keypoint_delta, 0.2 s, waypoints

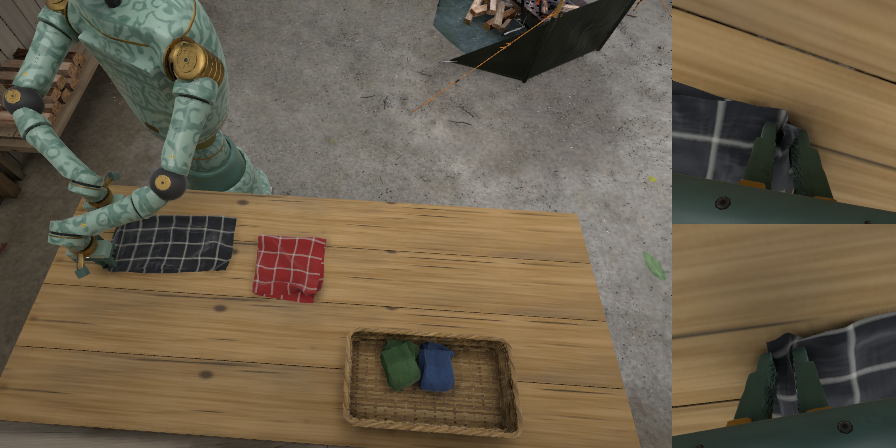R -690 1106 610, 1 100 -1, 100 -1 3, 18. L -690 1106 455, 2 100 0, -100 2 -1, 16. Base. Camera 1900, 1 88 48, 100 -1 0

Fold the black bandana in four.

R503503499505501503496501503 L502503500506499500497499500 B500500500
